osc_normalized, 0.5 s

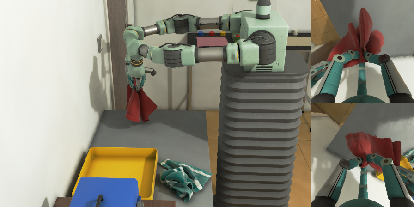R 651 -174 1034, -5 18 -98, -26 95 19, 5, tips 0 -2 146, 11 10 146, -10 11 145. L 618 -48 1034, 5 -18 -98, -26 95 -19, 5, tips 0 7 145, 9 -8 145, -10 -7 145. Base. Camera 326 1822 1891, 10 -89 -45, -100 -9 -2

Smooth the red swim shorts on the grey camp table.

[-0.106, 0.594, 0.062, 0.013, -0.002, -0.133, 0.53, 0.000, 0.000, 0.000, 0.000, 0.000, 0.000, 0.000, 0.000, 0.000, -0.027, 0.613, 0.059, -0.030, -0.009, -0.133, 0.59, 0.000, 0.000, 0.000, 0.000, 0.000, 0.000, 0.000, 0.000, 0.000, 0.000, 0.000, 0.000]
